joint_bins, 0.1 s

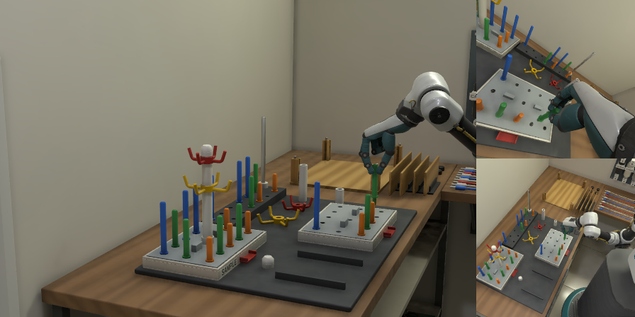R joints -10 18 140 -9 -99 40, 333 -330 155, 5 -3 -100, 82 -57 6, 2, tips 15 38 124, 24 54 125, 6 57 125, -11 43 56, -22 42 51. Torso joints 440. Base. Camera 678 1271 541, -1 -98 -22, -100 1 0

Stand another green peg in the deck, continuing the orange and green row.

125 125 126 125 133 128 0 128 128 128 128 128 128 128 128 128 128 128 128 128 128 128 128 128 128 128
